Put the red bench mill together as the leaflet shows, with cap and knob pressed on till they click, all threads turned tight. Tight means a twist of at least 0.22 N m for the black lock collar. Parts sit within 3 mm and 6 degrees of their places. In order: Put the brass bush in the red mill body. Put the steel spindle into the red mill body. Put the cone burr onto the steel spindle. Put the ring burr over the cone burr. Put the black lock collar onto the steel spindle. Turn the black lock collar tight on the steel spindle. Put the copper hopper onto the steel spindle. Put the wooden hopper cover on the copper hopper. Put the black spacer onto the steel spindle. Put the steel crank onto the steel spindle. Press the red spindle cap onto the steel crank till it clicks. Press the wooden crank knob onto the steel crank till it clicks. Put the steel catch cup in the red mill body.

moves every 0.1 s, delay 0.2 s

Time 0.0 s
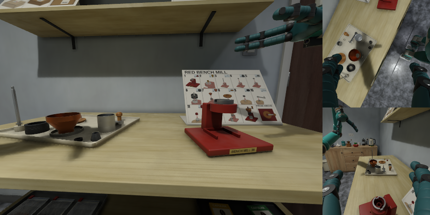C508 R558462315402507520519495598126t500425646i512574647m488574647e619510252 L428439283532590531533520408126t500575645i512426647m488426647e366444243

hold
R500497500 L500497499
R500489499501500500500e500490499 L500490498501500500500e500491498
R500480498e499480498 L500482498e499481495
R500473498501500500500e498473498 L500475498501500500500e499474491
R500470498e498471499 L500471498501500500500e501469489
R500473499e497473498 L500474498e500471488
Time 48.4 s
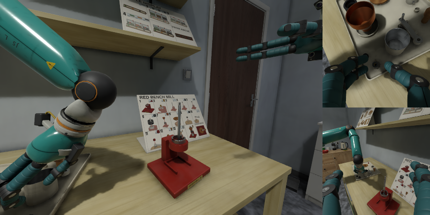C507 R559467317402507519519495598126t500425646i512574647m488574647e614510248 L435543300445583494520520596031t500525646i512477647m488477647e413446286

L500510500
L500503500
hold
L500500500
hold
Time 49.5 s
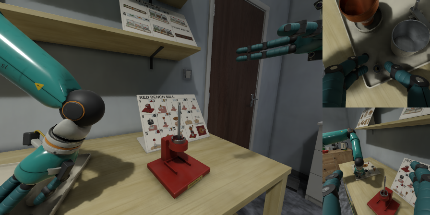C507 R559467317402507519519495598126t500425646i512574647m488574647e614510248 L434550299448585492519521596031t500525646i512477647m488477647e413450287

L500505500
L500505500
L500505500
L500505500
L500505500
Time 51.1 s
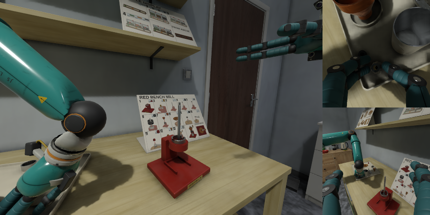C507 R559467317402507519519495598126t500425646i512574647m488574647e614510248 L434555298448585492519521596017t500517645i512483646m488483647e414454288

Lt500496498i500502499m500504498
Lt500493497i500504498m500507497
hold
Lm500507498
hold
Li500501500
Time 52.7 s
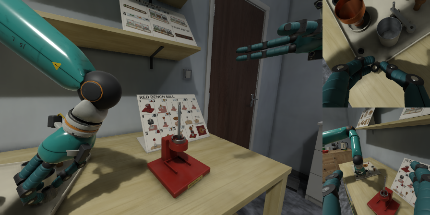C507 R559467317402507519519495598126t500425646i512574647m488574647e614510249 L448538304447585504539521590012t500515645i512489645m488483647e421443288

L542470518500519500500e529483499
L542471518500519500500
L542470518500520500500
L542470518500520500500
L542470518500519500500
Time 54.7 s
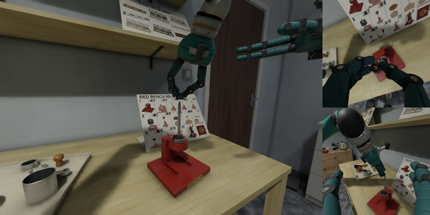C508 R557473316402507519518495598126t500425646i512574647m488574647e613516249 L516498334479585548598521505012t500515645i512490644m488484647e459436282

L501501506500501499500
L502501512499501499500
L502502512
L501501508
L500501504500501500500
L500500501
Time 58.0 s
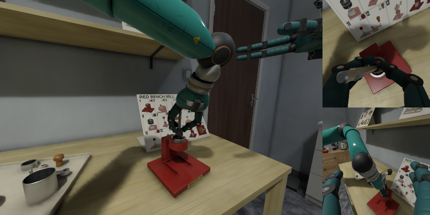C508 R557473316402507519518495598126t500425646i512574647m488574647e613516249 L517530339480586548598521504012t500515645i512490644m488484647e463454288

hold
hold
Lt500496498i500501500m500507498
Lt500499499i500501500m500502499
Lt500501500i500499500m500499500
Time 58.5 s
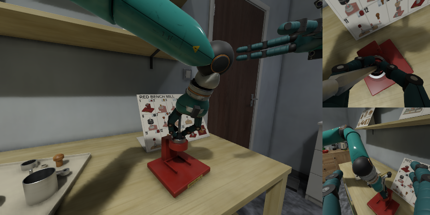C508 R557473316402507519518495598126t500425646i512574647m488574647e613516249 L517532339480586548598521504012t500515645i512490645m488484647e463455288

Lt500502500i500497500m500498500
Lt500503500i500495500m500497500
Lt500508500i500490501m500493500
Lt500509501i500490502m500495500
Lt500510501
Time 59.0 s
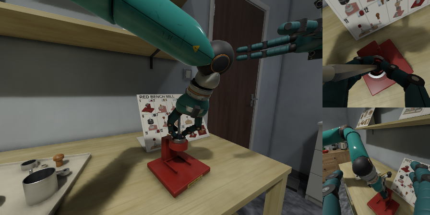C508 R557473316402507519518495598126t500425646i512574647m488574647e613516249 L516532339480586548598521505018t500518645i512485645m488480647e463455288

Lt500510501i500495501
Lt500509502m500499500
L500500500t500502501
L500494495t500498500
L499489488t500496499
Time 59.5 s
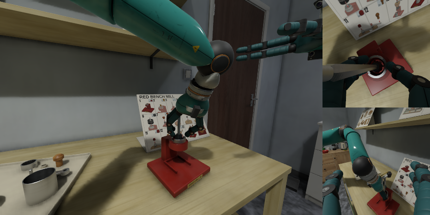C508 R557474317402507519518495598126t500425646i512574647m488574647e613516249 L517532339480586548598521504035t500529646i512477646m488476647e463455288

L499485484
L498484482e497482495
L499486484499500501500t500499500
L499489488
L499495493
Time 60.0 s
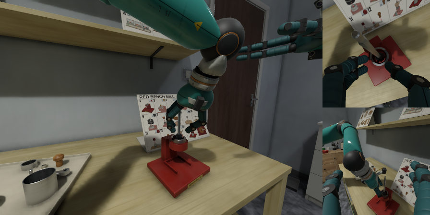C508 R557473316402507519518494598126t500425646i512574647m488574647e613516248 L516525331480585548598521504032t500525645i512477646m488476647e461449287

L499498498500500500500
L500500500
hold
L499500501t500504500i500495500m500496500
L490497501500499500500t500506500i500494500m500494500
L478495502500497500500m500495500
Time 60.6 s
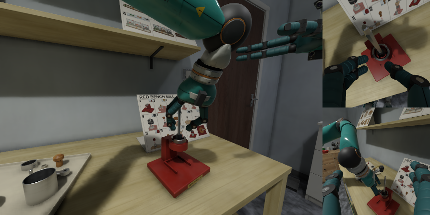C507 R559467317402507519519495598126t500425646i512574647m488574647e614510249 L517516330480586548598521503032t500525645i512476646m488476647e462439287

L463499505501495499500
L451507506501493499500
L445511506501493499500
L443512506501493500500
L442512506501492500500
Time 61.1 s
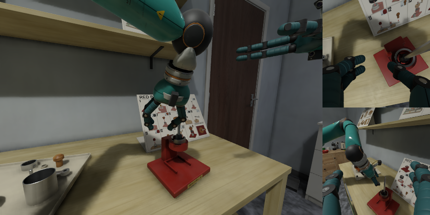C507 R559467317402507519519495598126t500425646i512574647m488574647e614510249 L496518332477585547597520513043t500530645i512471646m488471647e444437289

L443511506501492500500e460499496
L443511506501493500500e461500493
L443511506501493500500e460502492
L443511506501492499500e461504490
L442514505501492500500e462506490
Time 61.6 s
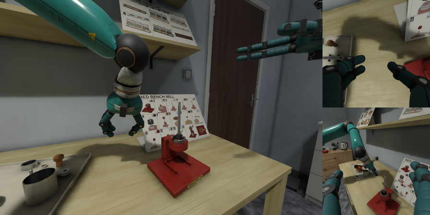C507 R559467317402507519519494598126t500425646i512574647m488574647e614509249 L464524336471584545595518527043t500530645i512471646m488471647e421437286

L443510505502493500500e464504487
L443512504501492500500e465507486
L443510506501492500500e467507484
L442512505501493500500e470507484
L443513504502493500500
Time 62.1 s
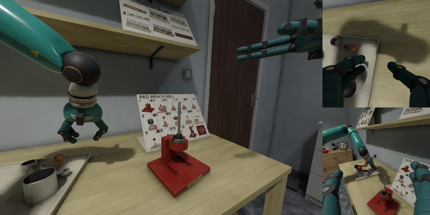C508 R557473316402507519518494598126t500425646i512574647m488574647e613516248 L434536337465584542590517540043t500530645i512471646m488471647e404447279

L444511505502492500500
L444510505502492500500
L444512504501493500500
L448512504501494500500e479515485
L454512504501494500500e485512489
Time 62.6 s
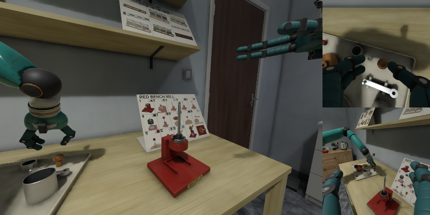C508 R557473316402507519518494598126t500425646i512574647m488574647e613516249 L399544339459583539582515554043t500530645i512471646m488471647e386453268

L464516503501495500500
L475521502501497500500
L487521500
L496517500
L500510500
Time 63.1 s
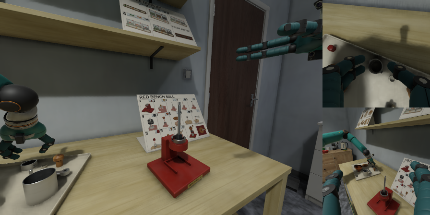C507 R559467317402507519519495598126t500425646i512574647m488574647e614510249 L383547342457582537579515560043t500530645i512471646m488471647e383453268

hold
hold
L500500500
L499502500500503500500
L498504500500507500500
L498505500500506500500
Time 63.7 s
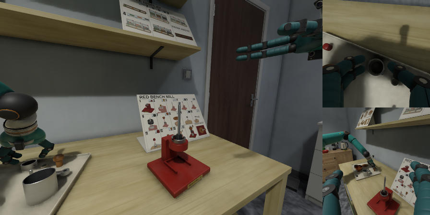C507 R559467317402507519519495598126t500425646i512574647m488574647e614510249 L383550342457582538580515559043t500530645i512471646m488471647e383454268

L499505500500503500500
L499506500
L500506500500501500500
L500505500
L500505500
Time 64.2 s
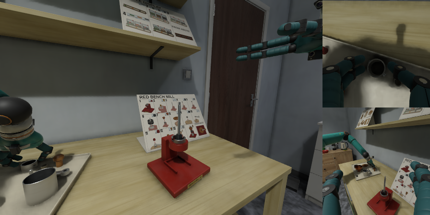C507 R559467317402507519519495598126t500425646i512574647m488574647e614510249 L382553342460582540583515553043t500530645i512471646m488471647e382456268

L500505500
L500505500
L500505500
L500505500
L500500500
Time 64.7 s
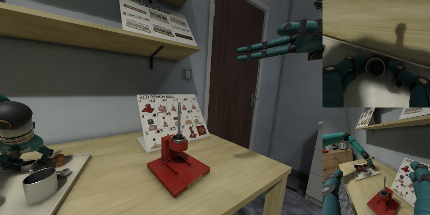C507 R559467317402507519519495598126t500425646i512574647m488574647e614510249 L382555342460582541583515553042t500530645i512471646m488471647e383457269

L499499499
hold
Lt500501501
Lt500501501
hold
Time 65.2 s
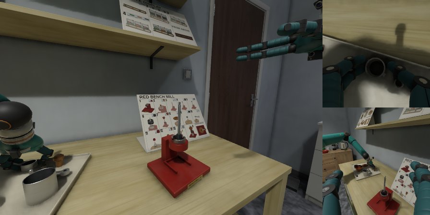C507 R559467317402507519519495598126t500425646i512574647m488574647e614510249 L382555342460582541583515553043t500531646i512471646m488471647e383457269

Lt500495500i500505500m500506500
L500498500t500494500
L500497500
Lt500498499i500501500m500501499
Lt500496499i500501500m500503499
Lt500493498i500503499m500506498
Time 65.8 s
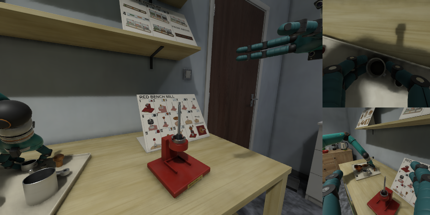C507 R559467317402507519519495598126t500425646i512574647m488574647e614510249 L382554342460582541583515553034t500526646i512475646m488475647e382456268

hold
Li500504499m500508498
hold
hold
L501491501
L504482502500502500500
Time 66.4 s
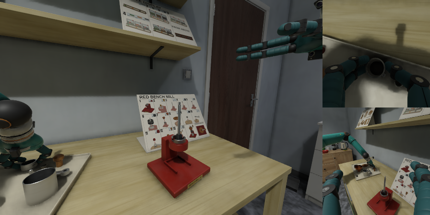C507 R559467317402507519519495598126t500425646i512574647m488574647e614510249 L382554342460582541583515553030t500524645i512479645m488475647e382456268

L514477506500507500500
L525476511500512500500
L535477516500517500500
L543479519500521500500
L547481519500522500500e511489508
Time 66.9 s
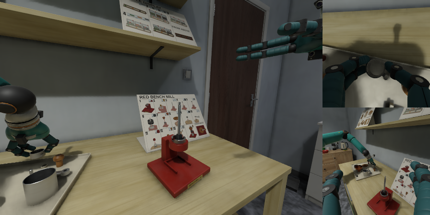C507 R559467317402507519519495598126t500425646i512574647m488574647e614510249 L392542347467582547591515538030t500524645i512480645m488475647e382451267

L549481517500523500500e512488508
L550481514500523500500e511490507
L549481512500522499500e511491507
L550481510500523499500
L549481510500523500500
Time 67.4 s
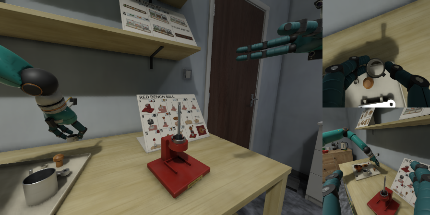C507 R559467317402507519519495598126t500425646i512574647m488574647e614510249 L420532356490582557599515497030t500524645i512480645m488475647e389446271

L550481508500523500500
L549481505500523500500
L551480502499524499500e515491508
L550480500499524499500e515492508
L550480498500524500500e514496508
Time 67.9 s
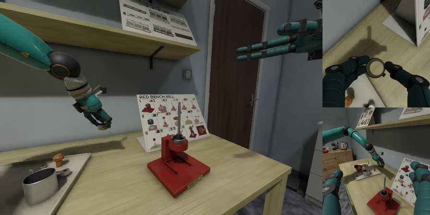C507 R559467317402507519519495598126t500425646i512574647m488574647e614510249 L445522359512582556590515458030t500524645i512480645m488475647e394443275

L550480496500524500500e514500509
L550480495500525500500e514502509
L549481493500526500500
L549478490500527499500
L548478487500527499500
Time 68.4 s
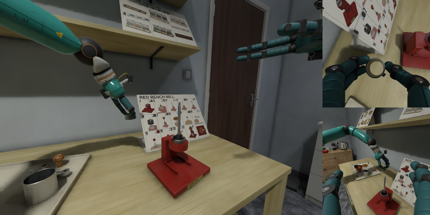C507 R559467317402507519519495598126t500425646i512574647m488574647e614510249 L476510357538582543558515420030t500524645i512480645m488475647e404442281

L546478485500527500500
L544478484500527500500
L541479484500526500500
L536481485500524500500
L531481485500522499500e524501508
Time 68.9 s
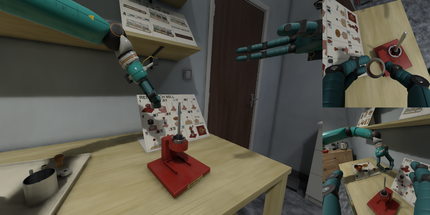C507 R559467317402507519519495598126t500425646i512574647m488574647e614510249 L502498348554582519511515402030t500524645i512480645m488475647e415446287

L526483486500519499500
L521488488500516500500
L517493490500514500500
L512500493500510500500
L507506496500506500500
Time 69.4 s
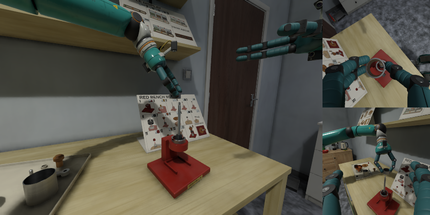C507 R559467317402507519519495598126t500425646i512574647m488574647e614510249 L515490340557582499477515404030t500524645i512480645m488475647e427447291

L503505498
hold
hold
hold
L500510501501501500500
